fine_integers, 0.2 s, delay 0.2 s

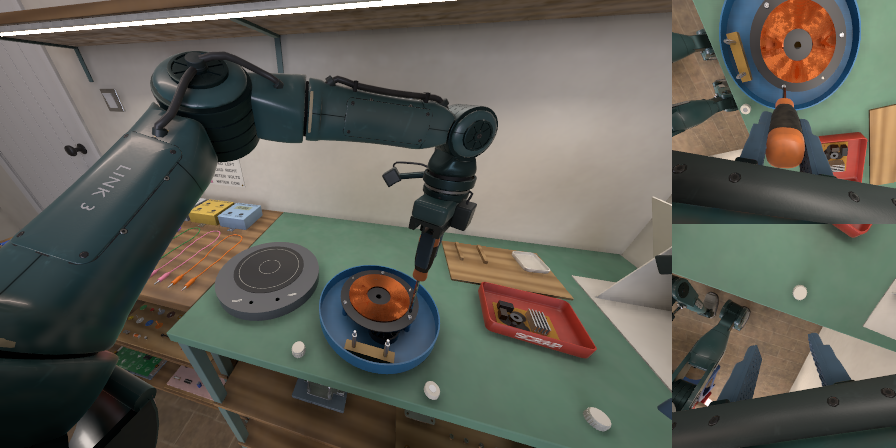R 367 -310 175, -1 -1 -100, 64 -77 0, 54. L 467 -9 226, 0 1 -100, 93 -36 -1, 29. Base. Camera 114 32 481, 80 30 -51, 35 -94 0
36747,-31021,17506,29536,10601,-183,5391,46724,-894,22592,-25840,-17698,-57,2881,0,0,0

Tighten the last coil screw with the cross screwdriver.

36731,-31017,17498,29535,10601,-182,5391,46623,-1040,21202,-26896,-16086,-65,0,8,-3,0
